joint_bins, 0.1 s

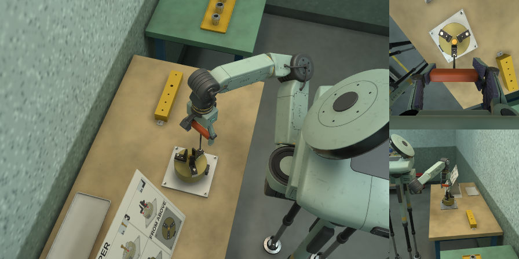R joints 85 112 -53 122 -50 106 -12, 518 -75 217, 0 1 -100, 88 -47 -1, 78. Torso joints 619. Base. Camera 349 616 1351, 14 -52 -84, -96 -29 1

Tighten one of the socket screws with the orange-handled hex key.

128 128 128 127 128 128 170 145 128 128 128 128
